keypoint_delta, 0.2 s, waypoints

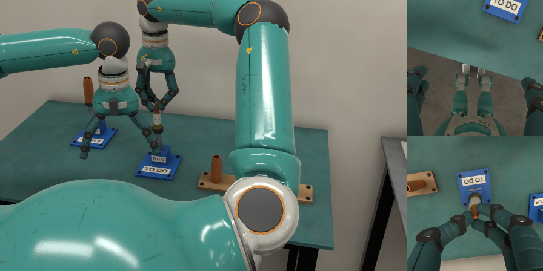R -103 484 983, 0 100 0, -95 0 30, 0, tips 0 -9 145, 12 10 147, -12 1 144. L -169 510 819, 0 100 0, 100 0 5, 126, tips 0 75 145, 12 -74 147, -12 -74 147. Base. Camera 1502, 1 50 87, 100 -1 0

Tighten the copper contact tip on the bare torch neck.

R498500500506500505495500493t500497500i500503500m500504500 L500500500 B500500500
